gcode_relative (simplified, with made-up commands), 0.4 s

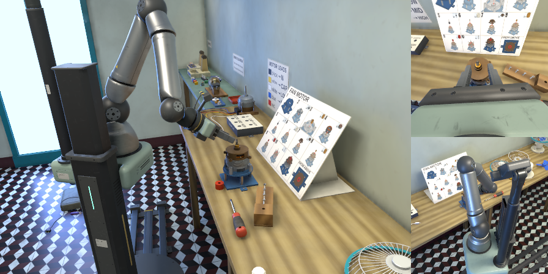R 24 -435 178, 50 -64 -58, -79 -62 0, 38. Base. Camera -994 -691 610, 88 29 -38, 29 -96 -7

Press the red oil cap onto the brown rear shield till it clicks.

G91 G1 X-35.8 Y26.6 Z-75.7 A0.0 B0.2 C7.7 S46.7
